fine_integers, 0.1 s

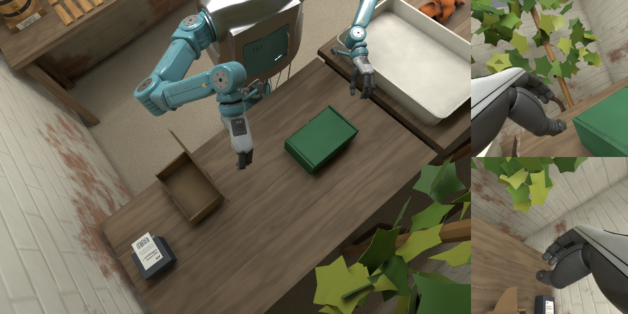R 560 -320 1207, 9 -22 -97, 97 -21 14, 21, tips 15 29 124, 21 64 125, 4 65 125. L 459 220 953, 57 -45 -69, -78 -1 -63, 45, tips 16 -17 124, 21 -76 125, 4 -77 125. Base. Camera 837 -388 1927, -37 7 -93, 46 88 -11
55982,-31965,120653,22779,18087,-976,2062,1518,2885,12420,2131,6425,12509,416,6469,12511,45861,22044,95313,-17936,20947,-11528,4524,1552,-1660,12446,2128,-7642,12547,433,-7725,12539,0,0,0

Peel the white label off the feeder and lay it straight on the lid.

56199,-32952,121070,22751,17854,-1069,2061,1530,2857,12424,2136,6446,12514,434,6536,12563,45864,22051,95303,-17939,20947,-11522,4498,1529,-1647,12449,2125,-7655,12546,434,-7734,12536,2,1,1
